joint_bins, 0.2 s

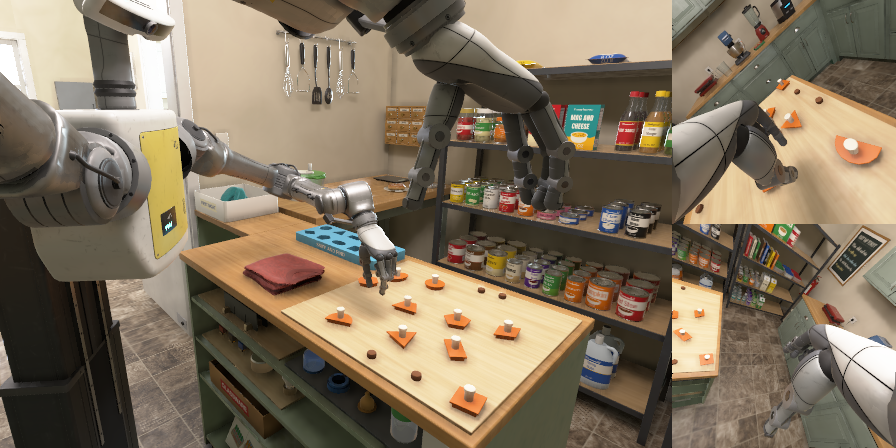R joints 1 124 13 123 101 -54 45, 532 -416 436, 0 0 -100, 100 0 0, 104, tips 9 -10 133, 25 112 135, 7 113 135, -11 113 131. L joints 44 56 -57 124 60 -53 9, 555 113 90, 2 -4 -100, -44 90 -5, 23, tips 14 -24 134, 16 -77 136, 7 -47 80, -11 -44 71. Torso joints 809. Base. Camera 363 -772 515, 10 95 -28, 99 -10 0

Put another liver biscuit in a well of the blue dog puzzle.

128 128 128 128 128 128 128 255 128 128 128 128 128 128 128 128 128 128 128 128 134 106 121 128 111 115 146 56 128 128 128 128 128 128 128 128 128 128 128 128 128 128 128 128
